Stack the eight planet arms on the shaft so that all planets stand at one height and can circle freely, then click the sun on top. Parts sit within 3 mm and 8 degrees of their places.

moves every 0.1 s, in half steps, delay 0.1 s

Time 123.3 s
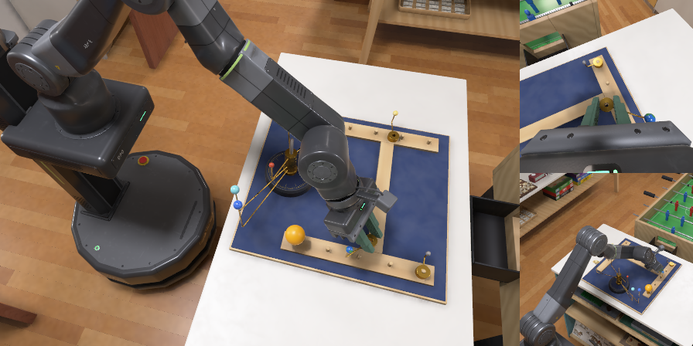C559 R546671316546582466441500419025e457563374

R438450569500532500500
R436452571500534500500
R436454571502536500500
R436456573502536500500
R434456574500536500500
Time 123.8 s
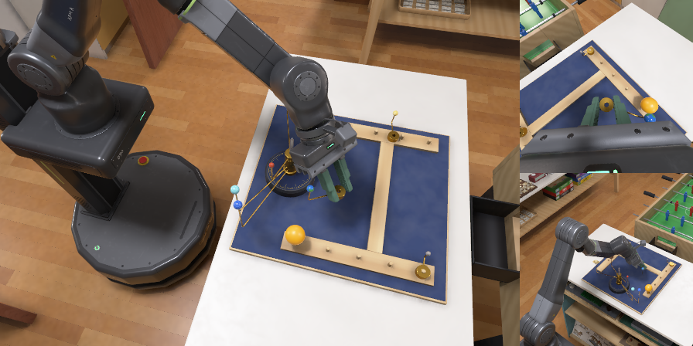C559 R527656337532582453417500444025e444548389

R434456574500534500500
R436458571502530502500
R441464565502526502500
R455480549500518502500
R471496533
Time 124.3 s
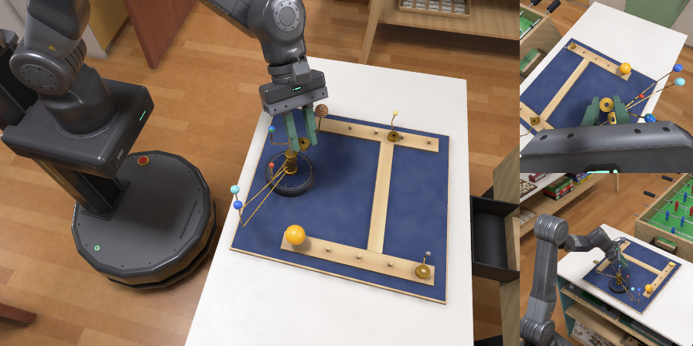C559 R512646354520582446406500465025e432540400

R484506516502504500500
R496506504
R498504500
hold
R498498500
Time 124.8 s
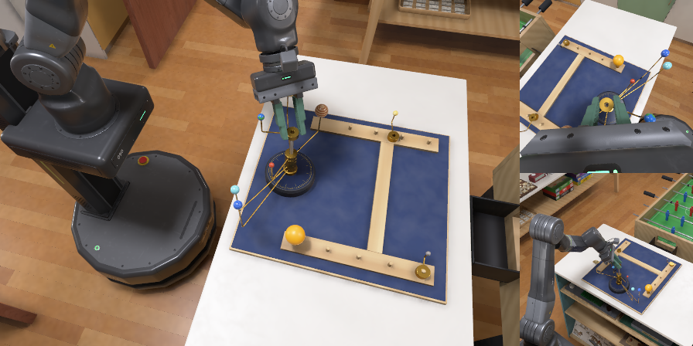C559 R510648357519582446405500468025e432539401

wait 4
R498500498
hold
hold
hold
R496500500
R496504500
